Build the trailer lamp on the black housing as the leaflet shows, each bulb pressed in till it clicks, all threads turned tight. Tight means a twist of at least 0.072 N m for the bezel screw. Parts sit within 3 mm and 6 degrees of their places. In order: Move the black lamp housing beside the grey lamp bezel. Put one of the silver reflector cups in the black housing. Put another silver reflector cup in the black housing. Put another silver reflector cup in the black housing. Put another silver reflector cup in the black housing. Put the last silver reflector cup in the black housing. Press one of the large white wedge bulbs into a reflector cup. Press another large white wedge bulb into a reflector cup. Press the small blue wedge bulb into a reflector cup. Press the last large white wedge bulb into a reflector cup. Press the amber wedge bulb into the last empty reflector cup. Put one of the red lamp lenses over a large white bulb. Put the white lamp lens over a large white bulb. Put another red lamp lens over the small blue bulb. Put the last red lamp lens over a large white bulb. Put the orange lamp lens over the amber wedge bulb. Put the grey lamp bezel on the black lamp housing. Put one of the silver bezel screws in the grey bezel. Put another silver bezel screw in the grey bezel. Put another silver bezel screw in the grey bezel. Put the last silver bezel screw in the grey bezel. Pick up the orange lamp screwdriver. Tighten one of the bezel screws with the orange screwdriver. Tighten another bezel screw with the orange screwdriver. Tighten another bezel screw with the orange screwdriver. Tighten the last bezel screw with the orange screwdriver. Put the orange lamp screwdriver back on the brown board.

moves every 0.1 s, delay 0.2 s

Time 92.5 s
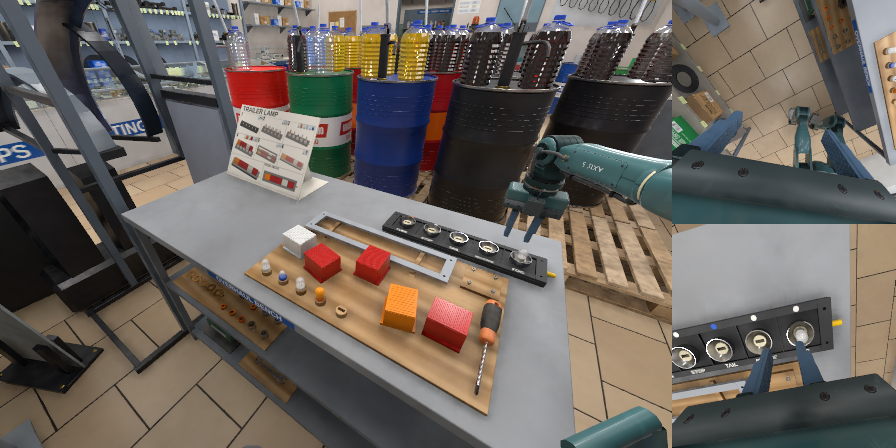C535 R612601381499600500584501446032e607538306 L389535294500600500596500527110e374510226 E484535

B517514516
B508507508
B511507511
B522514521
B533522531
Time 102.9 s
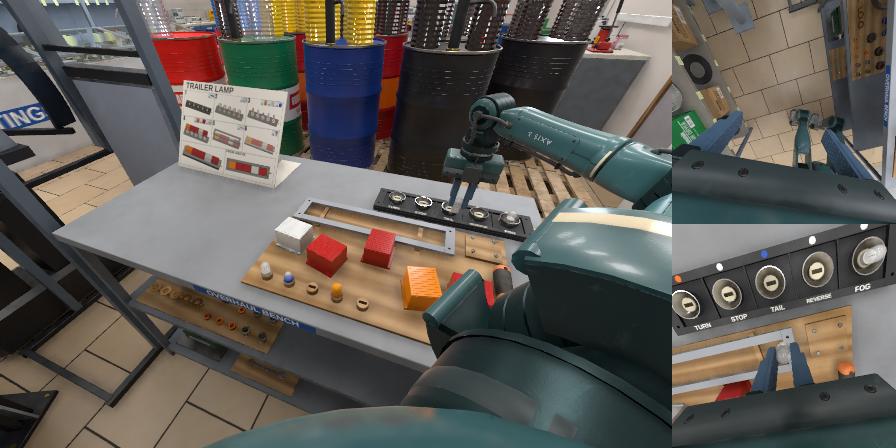C540 R579595383499600500594501465018e606544314 L372534243500600500577500564110e386508175 E460540

R539508522
R527517516
R515522510
R506518504
R501511501
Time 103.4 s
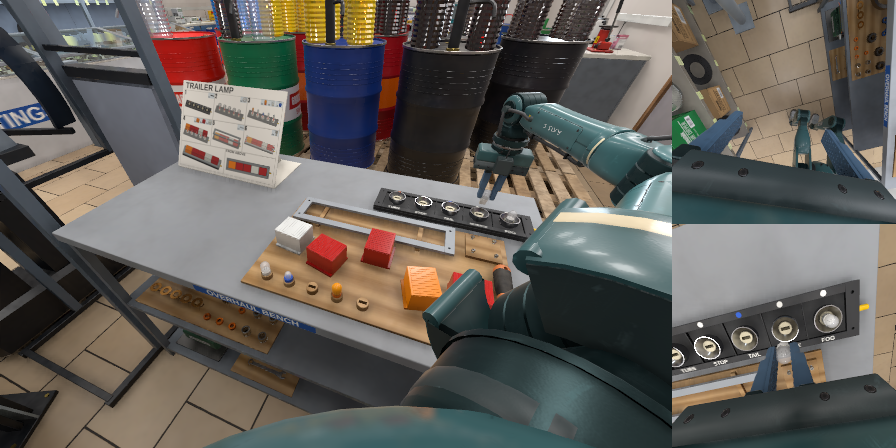C540 R599600394499600499593500464018e601542320 L372534243500600500577500564110e386508175 E460540

hold
hold
hold
hold
hold
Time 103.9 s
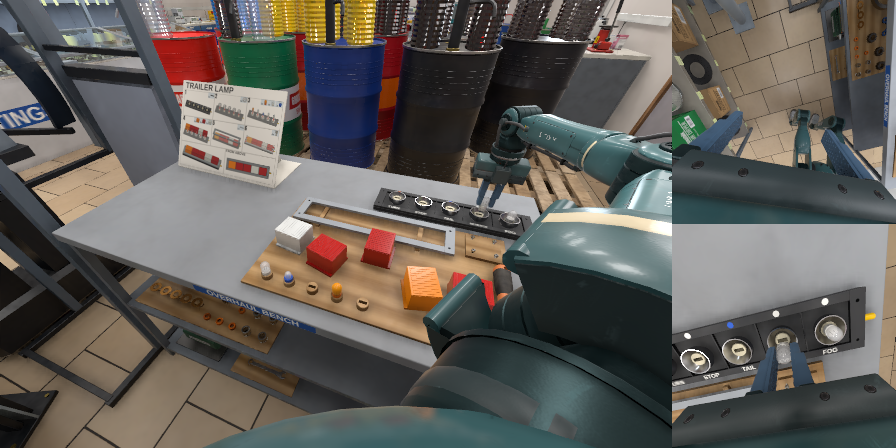C540 R600604394500600500593500464018e601542320 L372534243500600500577500564110e386508175 E460540

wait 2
R500502501
R500503501500499500500
R500506500
R500508500
R500510501
R500510501
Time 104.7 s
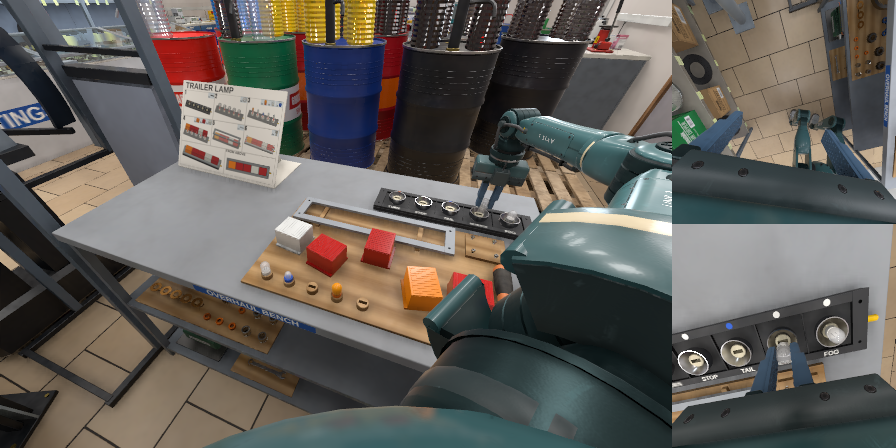C540 R600607395500600500593500464018e601542320 L372534243500600500577500564110e386508175 E460540

R500510500
R500509500
R500507500
R500507500
R500508500
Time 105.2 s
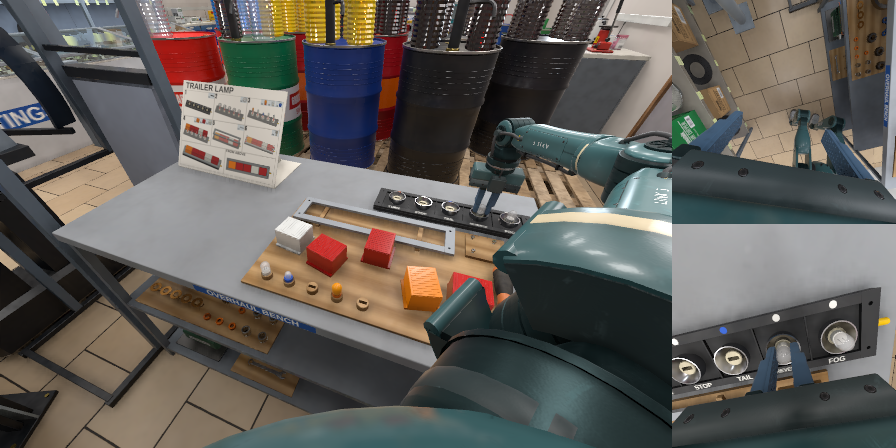C540 R600611395500600500593500464018e600542322 L372534244500600500577500564110e386508176 E460540

R500509500
hold
hold
R501507500
R501505500
R501501500
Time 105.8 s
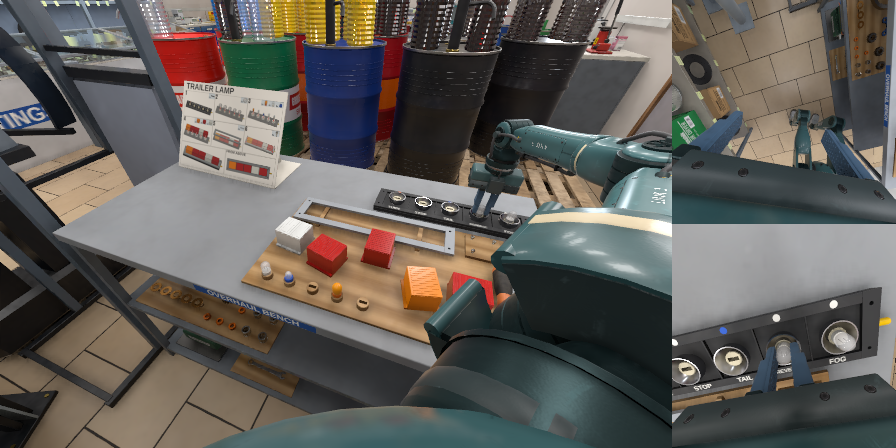C540 R600611395500600500593500464018e600542322 L372534244500600500577500564110e386508176 E460540

R501498500
R500496500
R500495500
hold
R499496500
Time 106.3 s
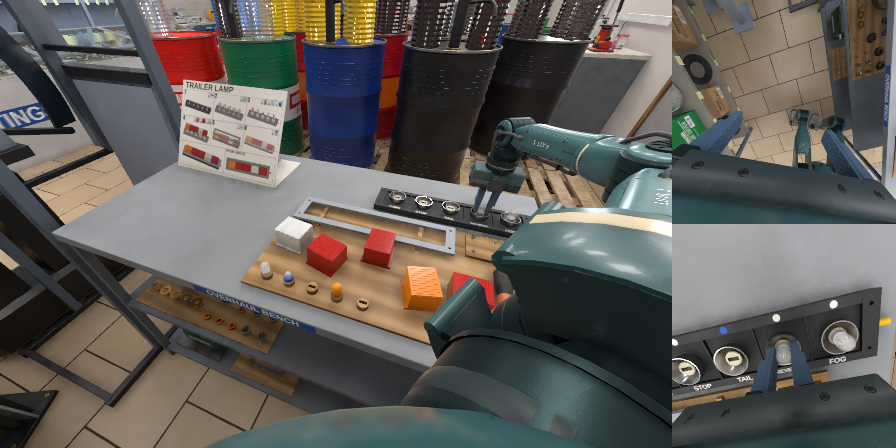C540 R600610395500600499593500464018e600542321 L372533243500600500577500564110e386508175 E460540

R499497500
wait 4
R499499500
R499500500
R500500500
R500500500500499501514
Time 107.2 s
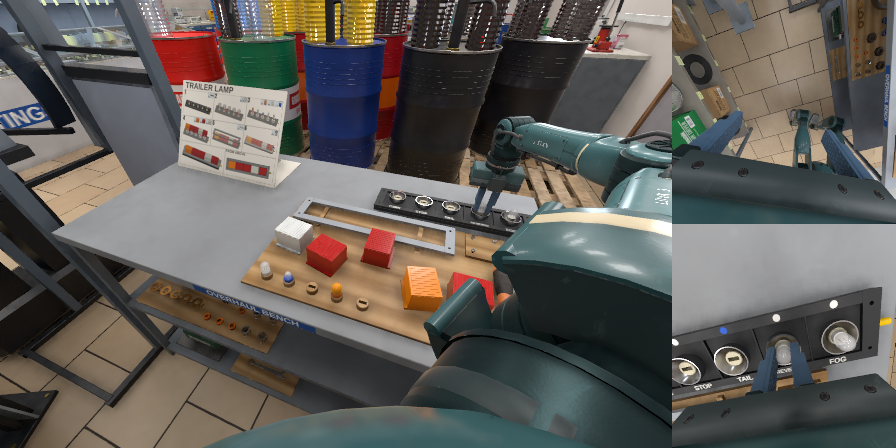C540 R600610395500600500593500464018e600542321 L372533243500600500577500564110e386508175 E460540

hold
R500500499500500500500
hold
hold
hold
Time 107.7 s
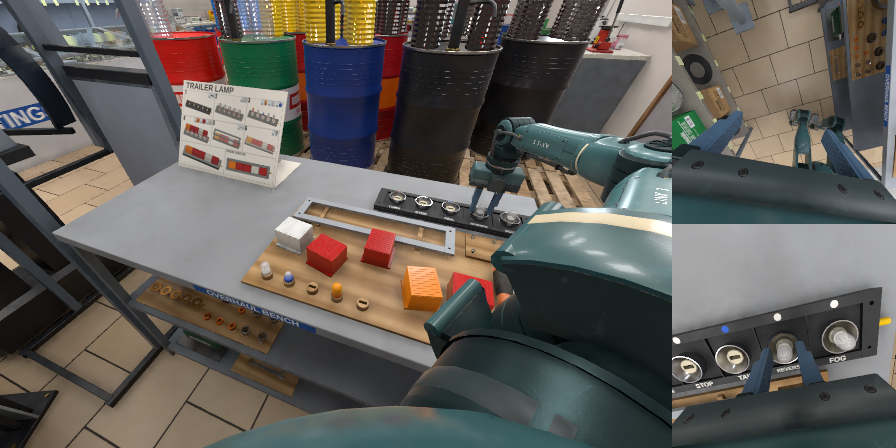C540 R600610395500600500594500465032e600542321 L372534243500600500577500564110e386508175 E460540

R500493500
R499485499
R492477496
R483475492500500500496
R470482487
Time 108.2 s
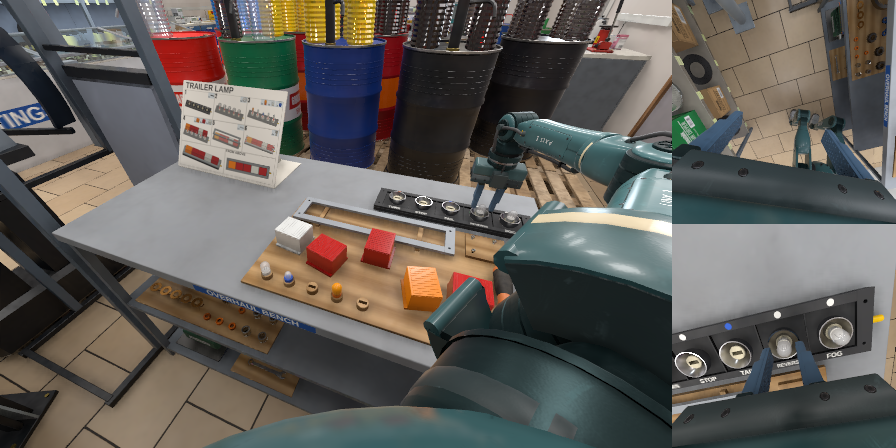C540 R597603394499600500594501465032e601542320 L372534243500600500577500564110e386508175 E460540

R459491482e506506490
R453497479e506506492
R450499478e503504495
R449501477
R448500478
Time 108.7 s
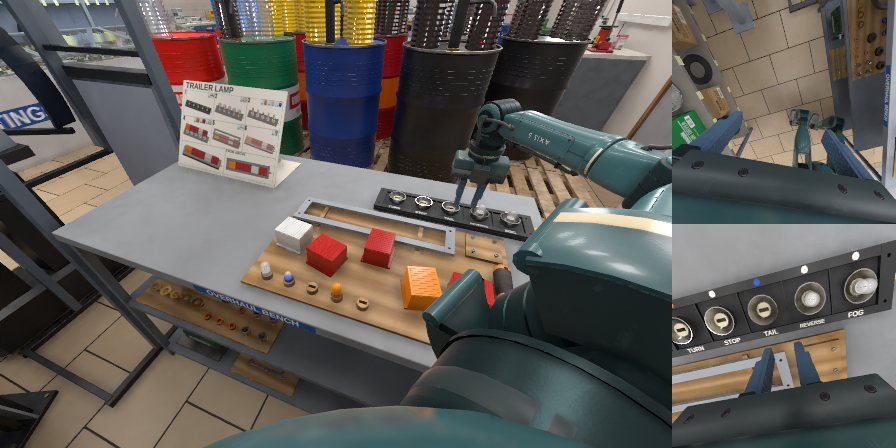C540 R574599383500600500594500465028e605544315 L372533243500600500577500564110e386508175 E460540

R449501477
R449500477
R449500478
R449500478
R449500477500500501500
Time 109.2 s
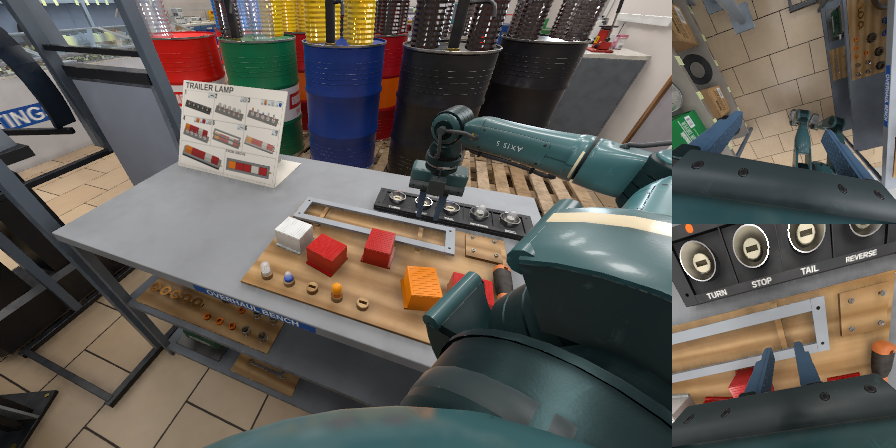C540 R550599372500600500594500465028e602542319 L372534243500600500577500564110e386508175 E460540

R450500477
R450500478
R449500478e473490523
R449500477e469486524
R450499477e467488524
